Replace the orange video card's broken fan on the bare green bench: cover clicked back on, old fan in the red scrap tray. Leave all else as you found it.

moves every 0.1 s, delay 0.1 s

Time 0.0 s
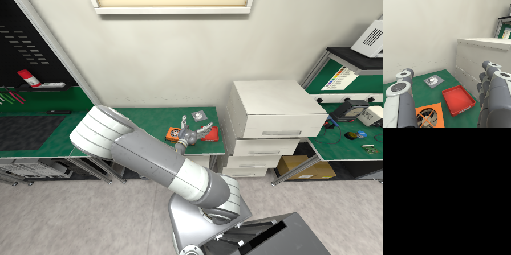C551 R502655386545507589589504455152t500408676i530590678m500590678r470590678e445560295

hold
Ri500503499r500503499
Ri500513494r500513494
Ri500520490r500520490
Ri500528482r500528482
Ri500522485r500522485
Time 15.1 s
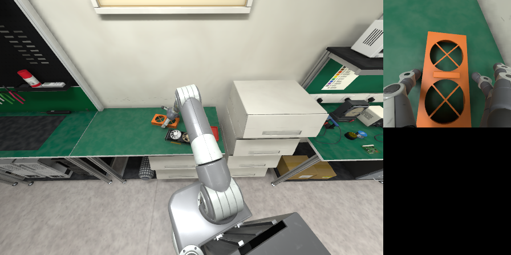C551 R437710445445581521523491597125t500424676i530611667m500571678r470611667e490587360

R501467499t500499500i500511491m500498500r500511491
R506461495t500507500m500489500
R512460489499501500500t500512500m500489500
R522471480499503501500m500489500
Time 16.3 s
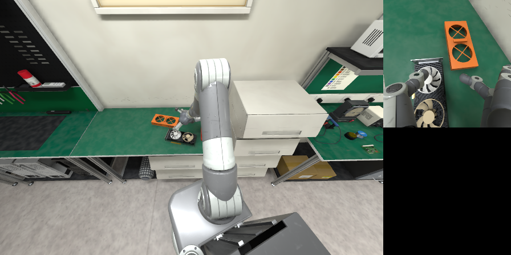C551 R469690415445579528540495592068t500445676i530623659m500536665r470623659e509553343

R535503467498504501500t500511490m500497497
R532507470499504501500t500512485m500497499
R527511475499504501500t500511484
R517513484t500509493m500498499
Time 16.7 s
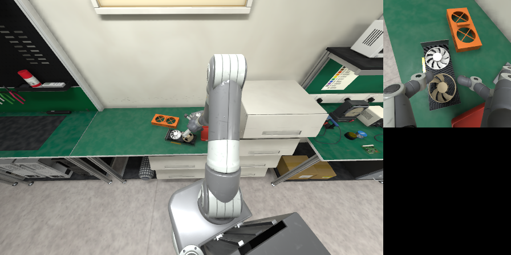C551 R484693401446579530546497589049t500460666i530623659m500532660r470623659e518548339

R506513494t500503502i500499500m500491497r500499500
R501509499t500497503i500502498m500500501r500502498
R500503500t500499497m500502501
Rt500501496
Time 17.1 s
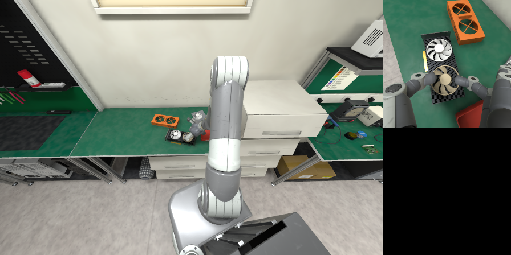C551 R487697398446578530547498588040t500464662i530620661m500527659r470620661e521551341

Rt500503497m500502500
Rt500501500i500503497m500496499r500503497
Rt500505499i500499500m500488496r500499500
Rt500502499i500503497m500501500r500503497
Ri500505496m500504501r500505496
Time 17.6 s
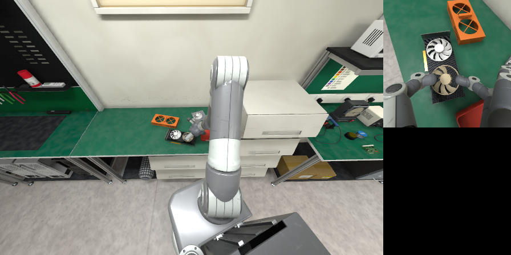C551 R487697398446579530547498588037t500466658i530620661m500526659r470620661e521551341

Ri500505496r500505496
Ri500505496r500505496
Rt500501500m500500501
R499505500
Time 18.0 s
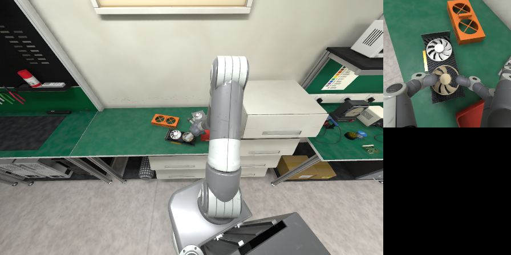C551 R487697398446579530547498588039t500468658i530624658m500530660r470624658e521551341

R499510500i500502498r500502498
R500516501
R500520501t500502500i500502498m500497499r500502498
R500518500i500501499r500501499
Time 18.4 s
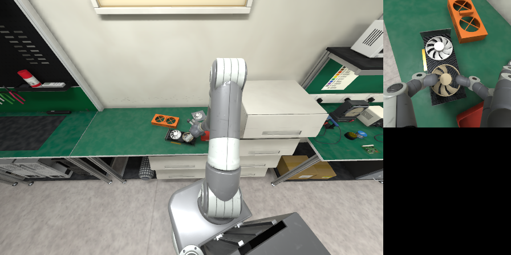C551 R487701398446579530547498588038t500468657i530623659m500529661r470623659e521554344

R500512500i500502498r500502498
R500506500i500502498m500498499r500502498
Rm500500501
Rm500498500r500502498
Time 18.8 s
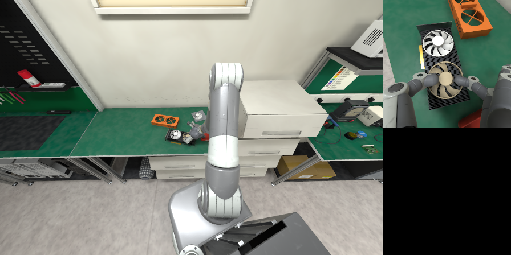C551 R487707398446579530547498588033t500470658i530622659m500527660r470622659e522558348

Rt500502500r500503497
Rt500505500m500495500
Rm500495500
Rt500504500m500495500
Rt500498500m500495500
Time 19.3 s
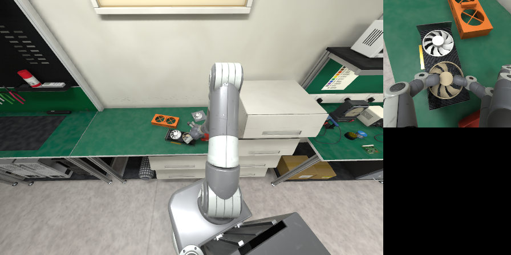C551 R487707398446579530547498588025t500473658i530622660m500522660r470621660e521558348

R501500500t500499500m500499500
Rt500501499i500502498m500498499r500502498
Rt500504498i500498501m500497498r500498501
Ri500496504r500496503
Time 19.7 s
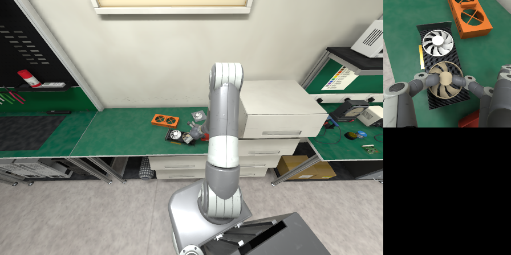C551 R487707398446579530547498588024t500472658i530621660m500520660r470620661e522558348

Rt500504499i500495504m500496499r500496503
R500500500t500504499i500497502m500495499r500498502
Ri500495504m500495498r500498501
Rt500505499i500493505m500494498r500498501
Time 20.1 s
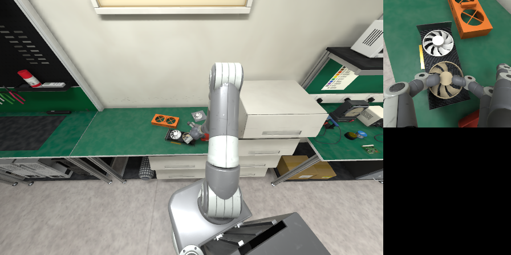C551 R487707398446579530547498588023t500473658i530614665m500520660r470612667e521558348

Rt500503499m500497499
R500496500i500499500r500497502
R500492500i500503498r500498501
R500486500i500503498r500499500
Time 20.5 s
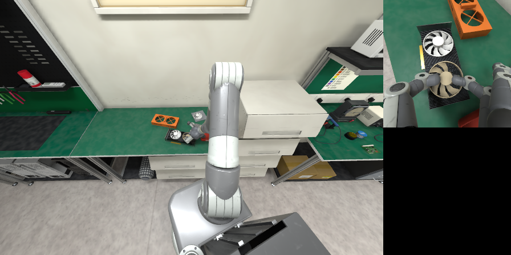C551 R487706398446579530547498588023t500474658i530609669m500520660r470609669e521558347

R500480500
R509475503500503500500i500503498
R520472506501506499500
R533481509502510498500
